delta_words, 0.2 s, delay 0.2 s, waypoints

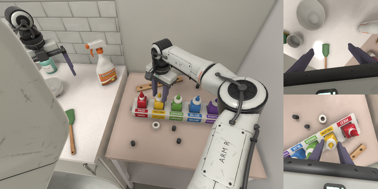R 55 559 465, 0 100 -1, -71 0 70, 48. L -397 440 491, 0 100 0, 84 0 55, 128. Base. Camera 1538, -4 76 65, 100 6 0

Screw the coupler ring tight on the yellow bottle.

R left 1 away 1 ccw 51 L right 0 B500500500
